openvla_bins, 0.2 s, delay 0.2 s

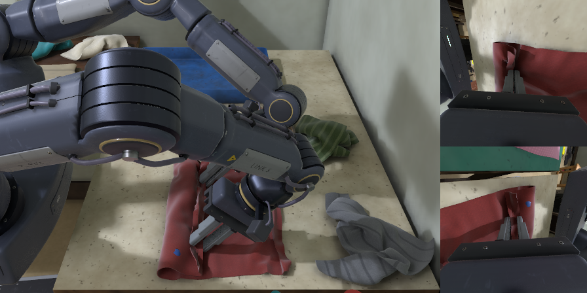R -31 162 779, -65 61 45, -76 -52 -38, 14. L -26 64 916, -64 61 46, 77 52 38, 2. Base. Camera 611, 0 -81 -59

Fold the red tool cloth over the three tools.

128 128 128 128 128 128 30 128 128 129 128 128 128 30 128 128 128
